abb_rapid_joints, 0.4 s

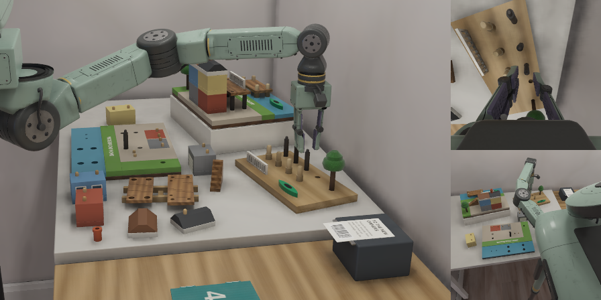R joints -35 105 92 61 76 96 66, 867 42 91, 1 0 -100, 100 -4 1, 28. Torso joints 578. Base. Camera 337 -1395 645, 21 91 -36, 98 -22 2
MoveAbsJ [-35.0,105.3,91.6,61.0,76.0,95.7,65.7], vmax, fine, tool0;
g_MoveTo 27.8;
Set_torso [578.0];
Set_base [0.0,0.0,0.0];

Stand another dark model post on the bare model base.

MoveAbsJ [-35.7,103.1,92.8,63.0,77.2,93.1,64.9], vmax, fine, tool0;
Set_base [-0.2,0.0,0.0];
